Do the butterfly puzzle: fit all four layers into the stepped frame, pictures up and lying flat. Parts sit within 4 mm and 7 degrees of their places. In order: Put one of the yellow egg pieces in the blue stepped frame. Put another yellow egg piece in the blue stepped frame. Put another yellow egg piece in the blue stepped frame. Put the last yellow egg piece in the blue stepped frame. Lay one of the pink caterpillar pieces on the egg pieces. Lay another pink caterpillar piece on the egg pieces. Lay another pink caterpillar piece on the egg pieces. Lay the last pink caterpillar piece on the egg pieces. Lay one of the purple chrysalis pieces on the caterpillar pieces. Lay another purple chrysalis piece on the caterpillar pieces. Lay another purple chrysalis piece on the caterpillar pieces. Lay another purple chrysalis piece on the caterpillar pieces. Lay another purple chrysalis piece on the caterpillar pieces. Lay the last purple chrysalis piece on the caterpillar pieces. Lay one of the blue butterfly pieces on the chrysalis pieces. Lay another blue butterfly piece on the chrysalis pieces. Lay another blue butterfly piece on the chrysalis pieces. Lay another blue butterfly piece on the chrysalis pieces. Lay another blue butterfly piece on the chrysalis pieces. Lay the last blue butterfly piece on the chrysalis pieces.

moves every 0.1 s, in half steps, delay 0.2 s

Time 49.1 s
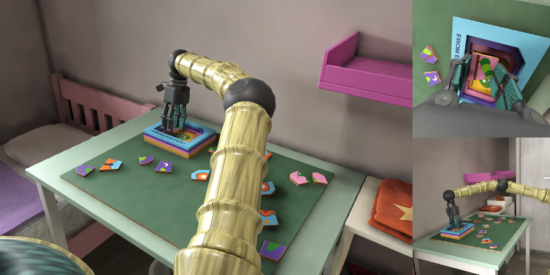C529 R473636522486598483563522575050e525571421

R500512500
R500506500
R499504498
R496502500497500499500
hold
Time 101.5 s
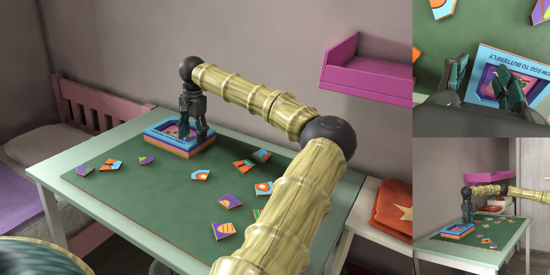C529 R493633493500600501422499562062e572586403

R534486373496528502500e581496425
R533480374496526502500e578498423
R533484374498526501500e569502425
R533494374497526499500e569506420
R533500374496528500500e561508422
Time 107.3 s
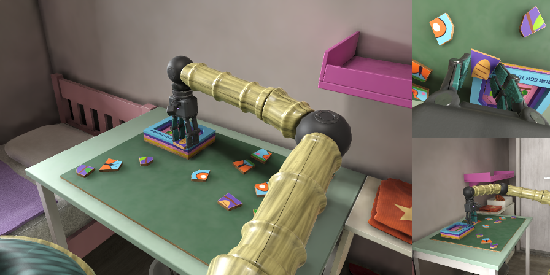C529 R485633495506600495426508567053e564583408

R469498585502484499500e412504538
R480496557502488499500e435502526
R492504529
R496514511502498499500
R499512503
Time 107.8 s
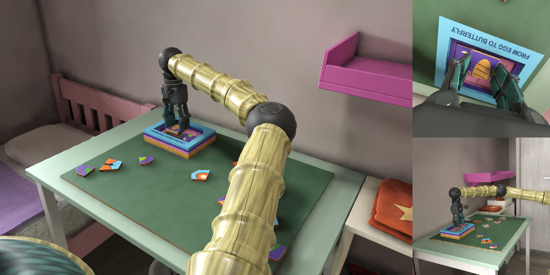C529 R477632518507600495417508556053e537585421

hold
hold
hold
R502500499
R502500499
hold
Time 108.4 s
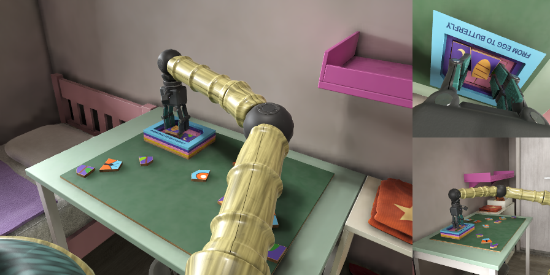C529 R477634519507600495417508555053e537585421

hold
R502504499501500497500
R502510499500498496500
R500516500
R500516500
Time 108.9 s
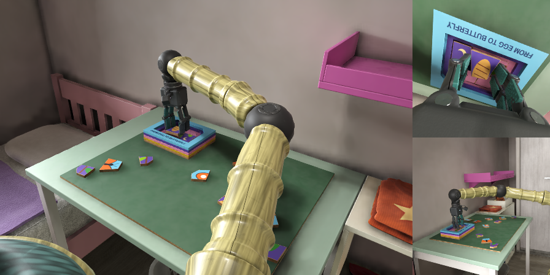C529 R477635519508600496417509555053e537585421

R500512500
R500506500
R501504497
R504502494
hold
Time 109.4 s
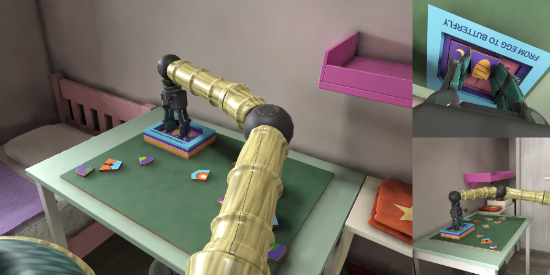C529 R477638519509599495417510555053e537586421

R503500496500500500510
R501500497500500500505
hold
hold
hold
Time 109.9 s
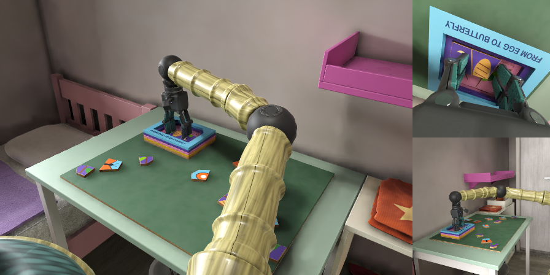C529 R478638518509600496417510555058e539586420

hold
R499488498
R501476493e501494502
R509474473e529494487
R522482451e559492475
R540490419501502502500e595490457
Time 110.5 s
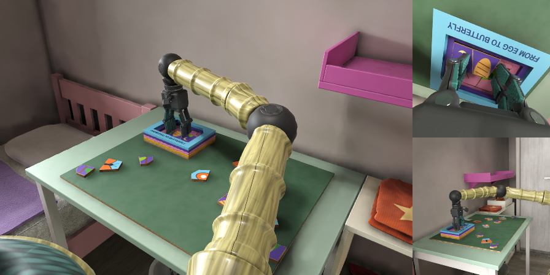C529 R478635517509600495417510555058e541585419

R552496395e618496441
R559498383499502503500e620500432
R560500380499502503500e617502425
R561500377499502503500e611506422
R560498375499502503500e604510418
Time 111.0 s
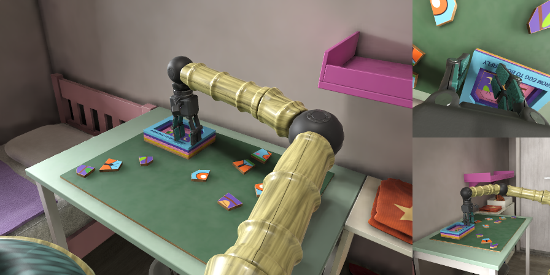C529 R489634495508600497417508556058e564584408

R563498376e599510412
R564498378499502503500e593512408
R561498377e588514404
R561496377499502503500e580516401
R561498377e576520397
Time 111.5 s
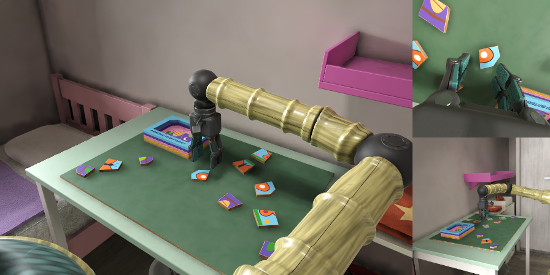C529 R505634462505600499418505557058e592586384

R561500377497502504500e572524390
R561502377e566528386
R561504377498502501500
R560502380498502501500
R560502380499502503500
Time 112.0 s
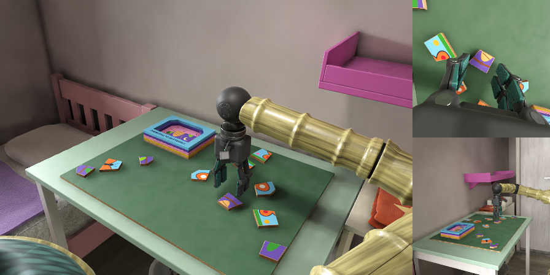C529 R523634426503600500419502558058e616594349

R559502381499502503500
R557504386499502503500
R543506411
R529510438
R515516468
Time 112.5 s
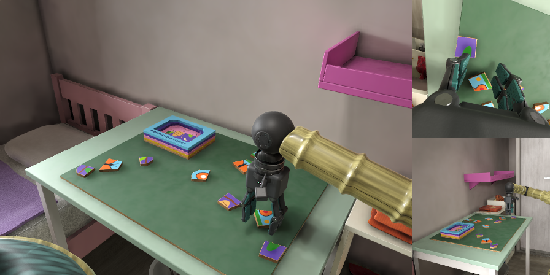C529 R537635397501600501420500560058e625603319

R507518487
R501512497
hold
hold
hold
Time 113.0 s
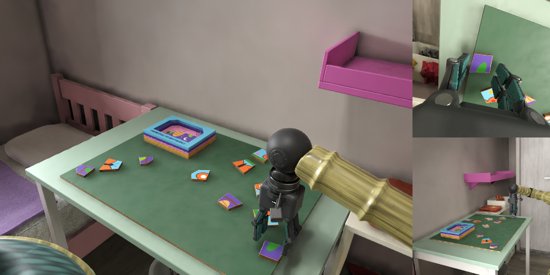C529 R542639388500600500420500560058e626608308

hold
R498500501
hold
R498508501500502500500
R498516501
R498522501
R498526501
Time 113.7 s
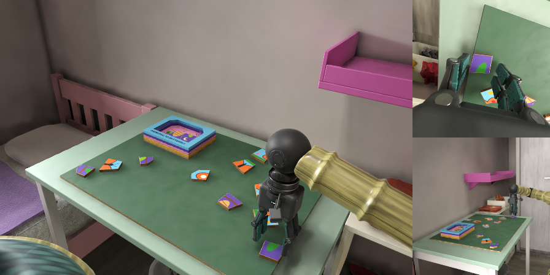C529 R541639389500600500420500560058e626608308

R498524501
R499520498500502500500
R499512498
R499506498
hold
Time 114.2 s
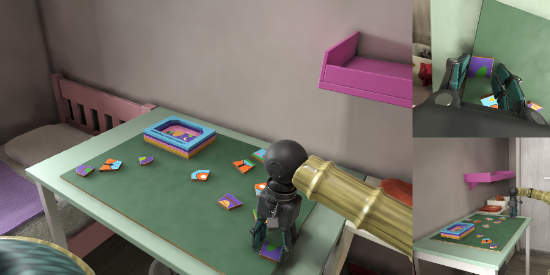C529 R541646389500600500421500561058e626609307

hold
R498500501500500500490
hold
hold
R500498500500500500496
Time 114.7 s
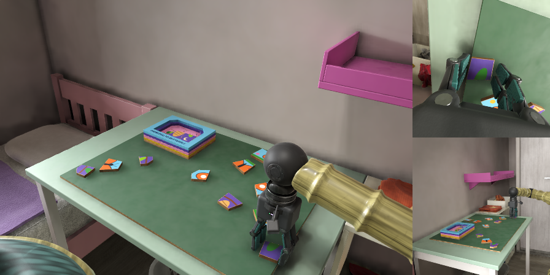C529 R541647389500600500421500561050e626609307

hold
hold
hold
R497488499
R497472504
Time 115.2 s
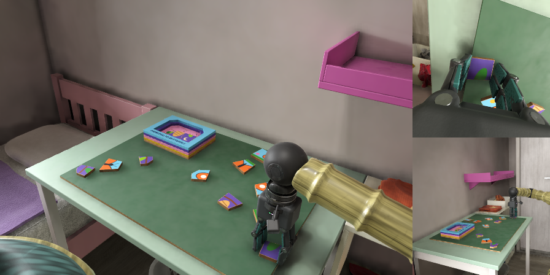C529 R541647389500600500421500561050e626609307

R489450519503500501500
R477436539
R460450567500502500500
R447472594501504502500e477458619
R439488609502504504500e467460626
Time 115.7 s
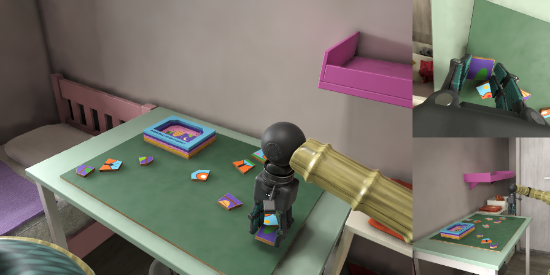C529 R538635395500600501421499561050e626605313

R434494614504504503500
R433494617504504503500
R433494617504504503500
R434494618504504503500e446474610
R434496618505504502500e441480606
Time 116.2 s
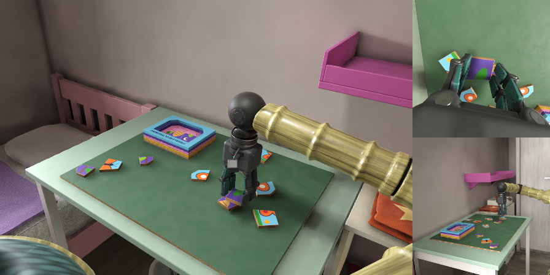C529 R520632428498600501424497565050e614591353

R433498617505504502500e438480599
R433496617504504504500e433482594
R433502617504504504500e428488592
R436508617504504503500e427490586
R436508617505504502500e422496584
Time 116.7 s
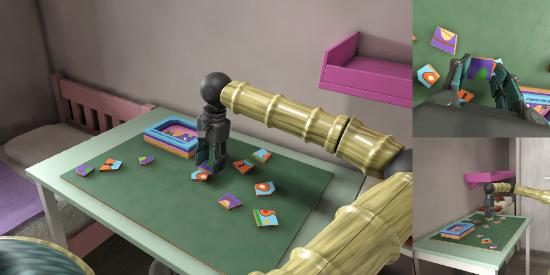C529 R504631456495600503426494567050e600587375

R438504617505504502500e419496579
R435502616505504502500e416496574
R435500616504504503500e409498573
R436502617504504503500e402502572
R436502617505506502500e397504567
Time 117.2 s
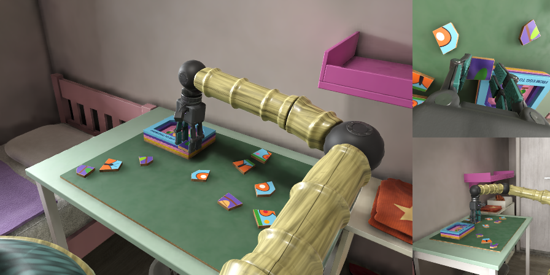C529 R487632488493600505429492569050e578585398

R437502615505504502500e394502560
R441500606505504502500e395502553
R455490583505504502500e414500539
R469486558e437498525
R484496530
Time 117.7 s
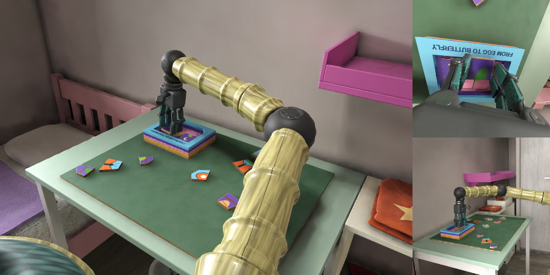C529 R470632518491599506431489572050e549586416

R495512512
R500512504
hold
hold
R501500497
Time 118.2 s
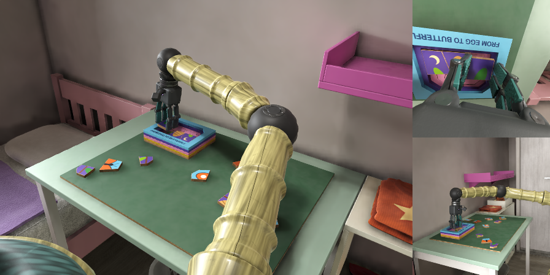C529 R467632524491599508432488572050e539586420

R504500498
hold
hold
hold
R500506500501500502500
R502512499499498503500
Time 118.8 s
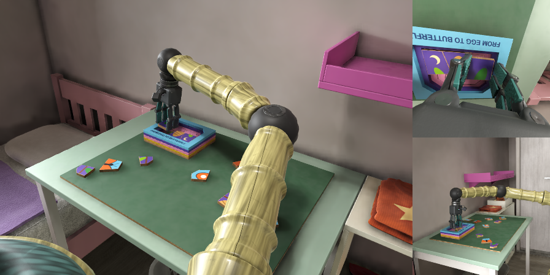C529 R467632523491599508432488572050e540586420

R502516499499498503500
R500516500
R499512498
R499506498
R502502499498500501500
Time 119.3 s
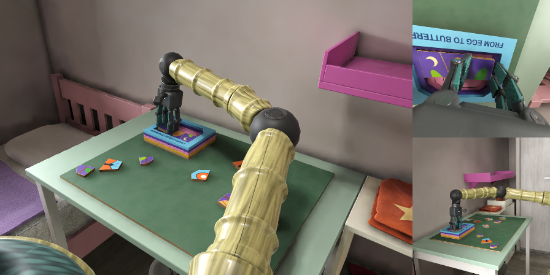C529 R468636523489599508431487572050e541588420

R502500499496500500500
R499498498496500500500
R499498498498500501510
R500498500500500500505
hold
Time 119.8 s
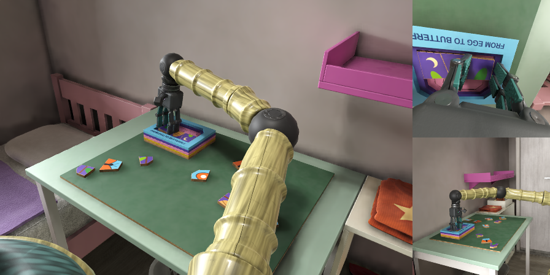C529 R468636523489599505431488572050e540588420

hold
R499500498
hold
hold
hold
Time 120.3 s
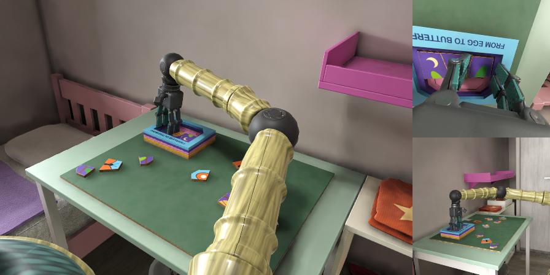C529 R468636523489599506431488572055e540588420

R499486498
R496476493498502501500e498494501
R480474479497512499500e501492497
R459484463497522499500
R433492442495534498500
R413500425492546497500e487484502
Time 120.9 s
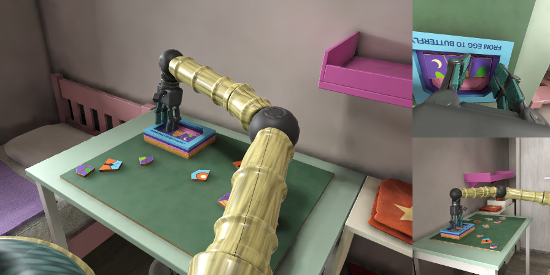C529 R465632520489599505436489576055e541586420

R399504416492552497500e481484503
R398506413494552496500e475480504
R399504412494552496500e466482508
R398504413492554497500e459478507
R398504413494554496500e451478509
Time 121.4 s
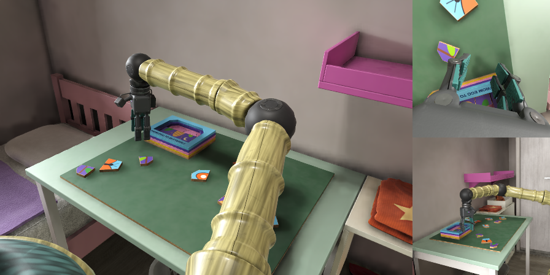C529 R441633499494600504475495597055e535581421

R399504415494552496500e446480509
R401504415494552496500e444480508
R408506421496548496500e441480507
R426508439496538497500
R449512456497526499500
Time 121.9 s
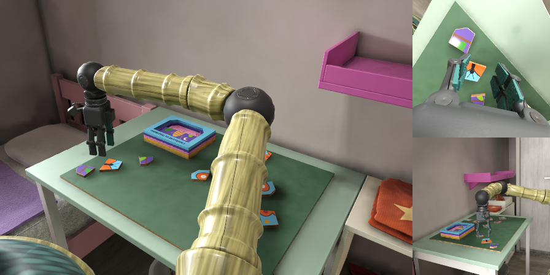C529 R414634476499600501524499597055e520575423

R474516480498514501500
R492518493
R499512498
R500504500500500500500
hold
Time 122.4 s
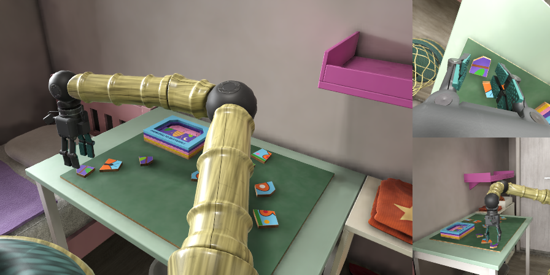C529 R404638469500600500540500592055e515574423

hold
R502500499
hold
hold
hold
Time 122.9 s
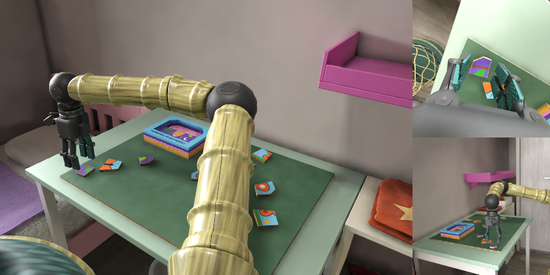C529 R405638469500600500539500592055e516574423

R500506500
R502514499e502514504
R504524500499502498500
R504528500
R500524500
R499518498
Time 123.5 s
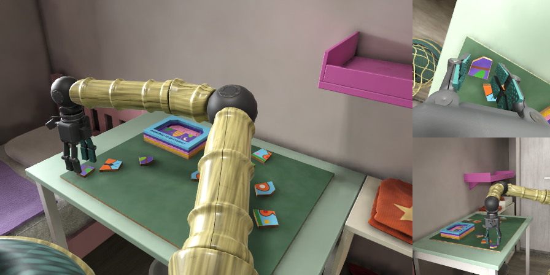C529 R405643469500600500540500592055e516576424

R500514500
hold
R500502500
R499500498500500500490
hold
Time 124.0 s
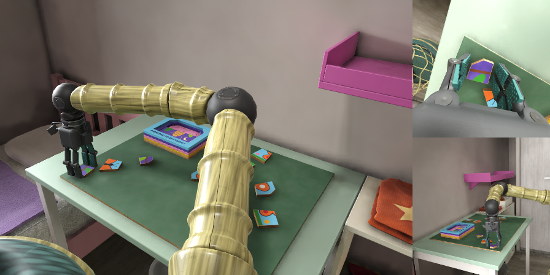C529 R405646469500600500540500592055e516577424

R500500500
hold
hold
R500500500500500500497
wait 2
R500488500e502498499
R504472503500502500500e505494497
R515450512503510501500e512476492
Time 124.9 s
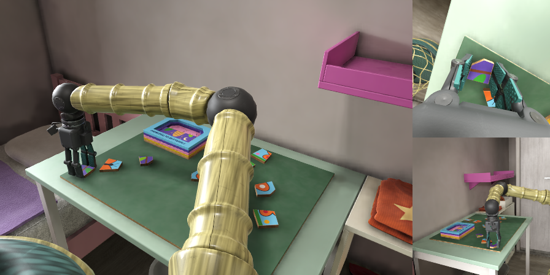C529 R405646468500600500540500592047e516577424

R530436528504522500500e519468488
R555446551506540499500e533472486
R575470572507554501500e540480486
R588486586508562503500e545486486
R593490587510566502500e543492487
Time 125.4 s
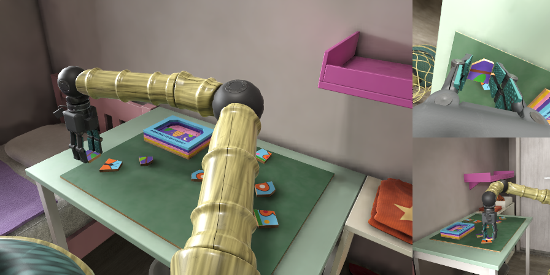C529 R412634475501600503555497583047e520572422

R596492588511568504500e541496488
R597492590512568505500e538496487
R599492589512568505500e534494487
R596490588512568505500e529498490
R594490589513566507500e524506495
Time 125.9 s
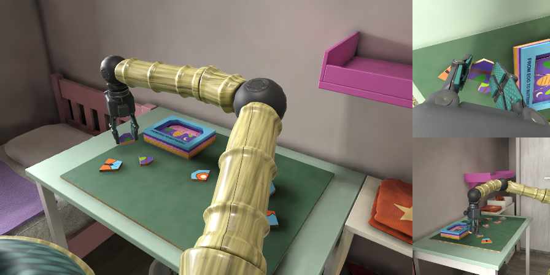C529 R437631498501599511593495536047e531570419

R594494589513566509500e520506495
R593494587513566512500e514506497
R585492580512560510500e508506498
R567498562511548508500e504512504
R545508545507532505500e502514504
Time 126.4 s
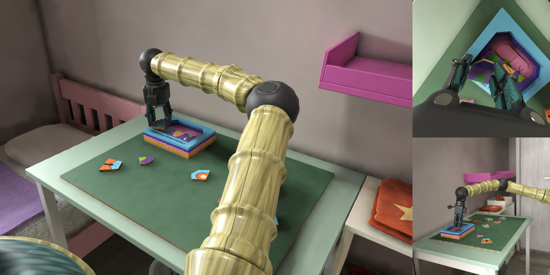C529 R464629522502598520596503473047e537571417

R522516522504516503500e501508502
R506518508503506501500e503506501
R498510501
hold
hold
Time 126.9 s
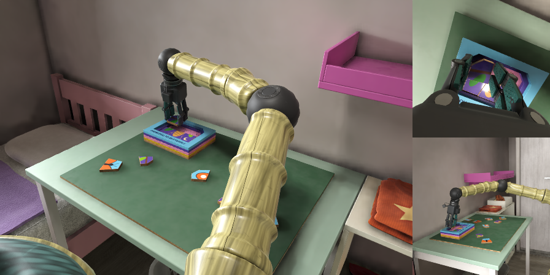C529 R475631533503597524585510449047e538574418

hold
R497500499
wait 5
R501498497
R504498498
hold
hold
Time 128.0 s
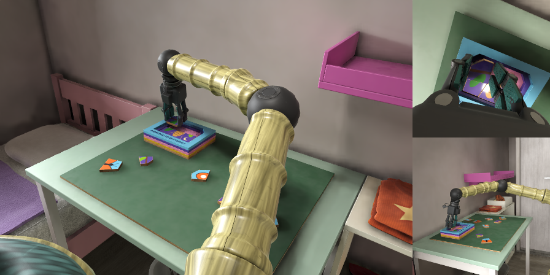C529 R475632532503597524586510449047e538574418

hold
R498502501496500502500
R499504503492500506500
R500510504490500507500
R501512502491500505500
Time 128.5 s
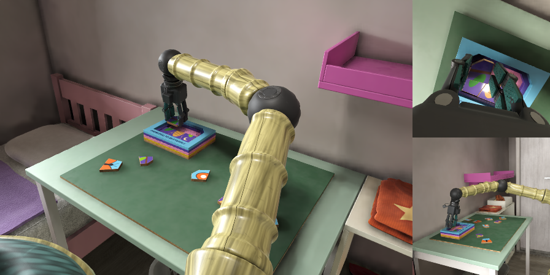C529 R475632532503597524586510449047e538574418

R500514500
R500514500
R500510500
R500506500
R497506499
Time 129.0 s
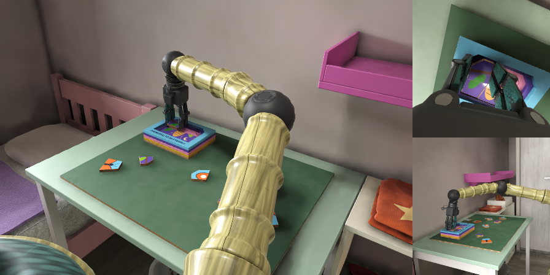C529 R475635533499598518585510448047e536577419

R497506499499500503500
R497506499496500506500
R499500498494500510500
R499496498492498511500
R500498500494498510500
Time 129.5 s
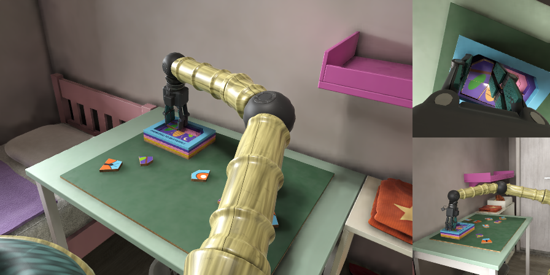C529 R475636533498599517585511448047e536578419

R499500498495500507500
R499498498497500504505
hold
hold
hold
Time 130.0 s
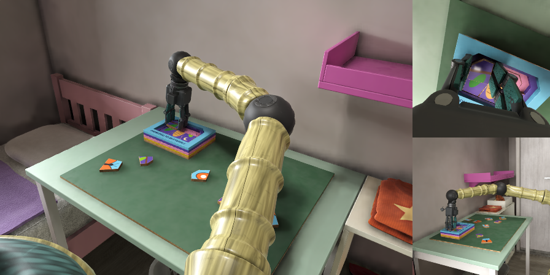C529 R475636533490599512584515448053e537580420

R500500500498500501500
hold
R500500500500500500500
hold
hold
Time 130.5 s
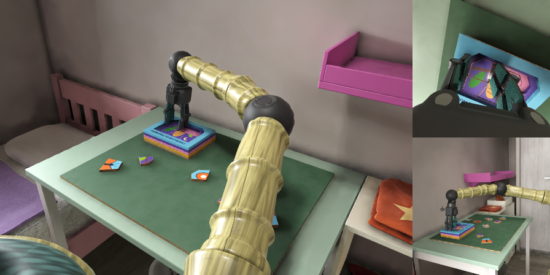C529 R475636533489599511584515448052e536580420

R501488497e504500498
R503478492499500498500e504496498
R508472480495502494500
R512472467488502490515
R515478459485502488500
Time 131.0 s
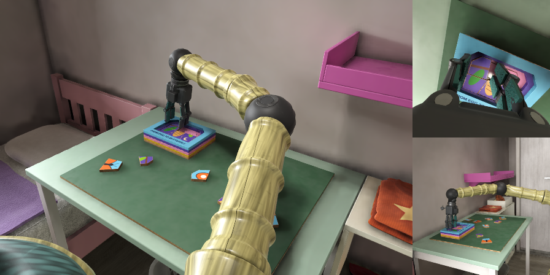C529 R476632531492599510584512448052e537579419

R516486461487502487500
R510494475491502491500
R504498489
R501500497497500499500
hold
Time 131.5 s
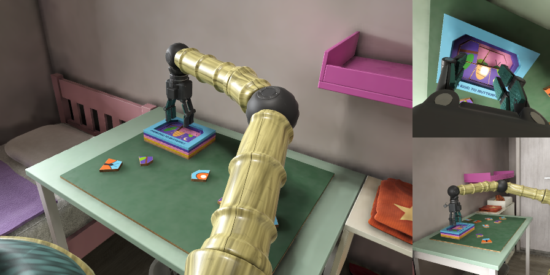C529 R479629523500600501584501446067e538574418

hold
R499500498
hold
Re498488496
Re489472496
R497498499e483460493
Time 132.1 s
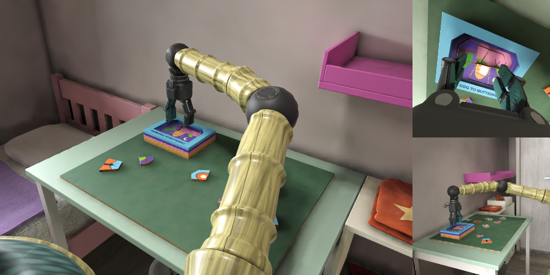C529 R479629523500600500584500446067e537574418

Re480458492
Re480460492
Re480462492
hold
Re492486497
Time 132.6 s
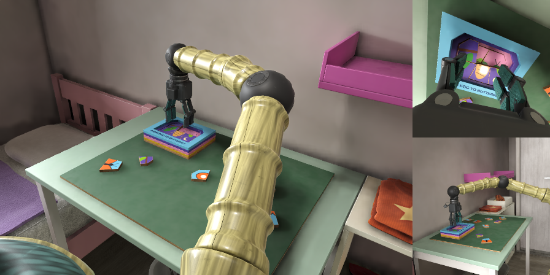C529 R479629523500600500584500446067e533565416

hold
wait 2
R497500499
hold
R499500498
R507500487
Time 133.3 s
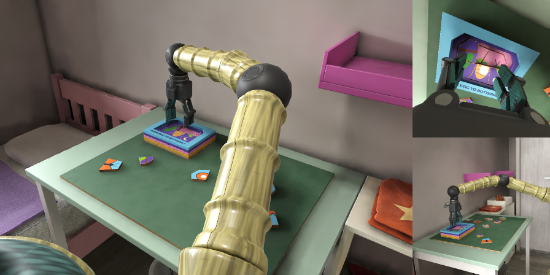C529 R479629523500600500584500446067e531561415

R518500464500502500500
R530498435500504500500e571470462
R540498406500504500500e594464446
R549500388500506500500e606462431
R553500379500506500500e607464424
